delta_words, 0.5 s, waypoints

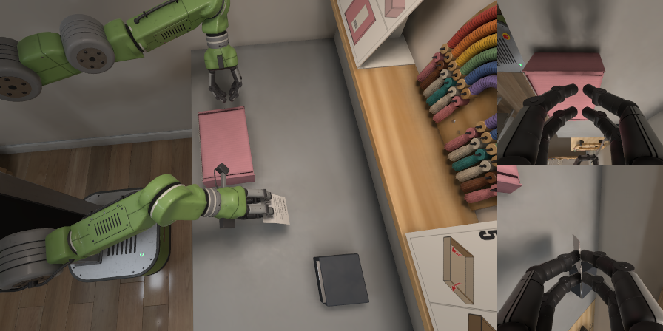R 26 614 120, 75 66 8, 65 -75 7, 0, tips 18 -5 145, 18 7 146, -18 7 147, -18 -4 145. L -83 653 478, 8 89 -45, 99 -3 13, 6, tips 19 11 146, 18 -11 147, -18 -11 146, -18 11 146. Base. Camera 799, -2 94 35, 100 2 0

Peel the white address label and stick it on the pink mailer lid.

R left 105 down 5 away 150 ccw 1t500505498i500488495m500482491r500517491 L right 0 tipaway 0t500500500i500500499m500500500r500500500 B500500500
